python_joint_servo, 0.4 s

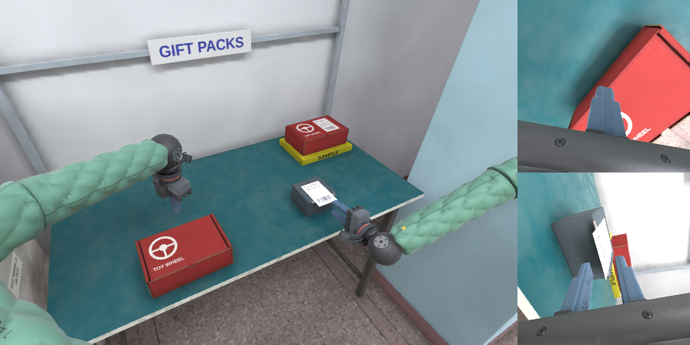R joints 80 46 -125 121 -31 -77 30, 730 -167 87, 98 13 -14, 14 1 99, 30. L joints 90 50 -104 93 88 -76 -12, 838 327 138, 0 1 -100, -82 -57 -1, 0. Torso joints 733. Base. Camera 148 303 773, 75 -26 -61, -32 -95 1
right.servo_j([1.389, 0.802, -2.177, 2.112, -0.538, -1.337, 0.528])
right.gripper.move(0.030)
left.servo_j([1.568, 0.865, -1.810, 1.617, 1.543, -1.329, -0.208])
left.gripper.move(0.000)
torso.move(0.733)
base.move(0.000, 0.000, 0.000)

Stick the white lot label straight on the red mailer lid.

right.servo_j([1.393, 0.805, -2.180, 2.104, -0.536, -1.327, 0.523])
left.servo_j([1.569, 0.865, -1.809, 1.619, 1.543, -1.330, -0.207])
base.move(0.000, 0.000, -0.001)
